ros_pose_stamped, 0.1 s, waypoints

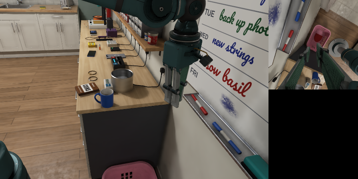R 509 -543 315, 4 -4 -100, -94 33 -5, 27. Camera -29 -674 676, 73 42 -54, 52 -85 5
pose: {position: {x: 0.5092, y: -0.5434, z: 0.3153}, orientation: {x: -0.577, y: 0.816, z: -0.029, w: 0.004}}
gripper: {position: 0.0272}

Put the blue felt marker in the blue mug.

pose: {position: {x: 0.5194, y: -0.6387, z: 0.3134}, orientation: {x: -0.454, y: 0.890, z: -0.036, w: 0.004}}
gripper: {position: 0.0242}
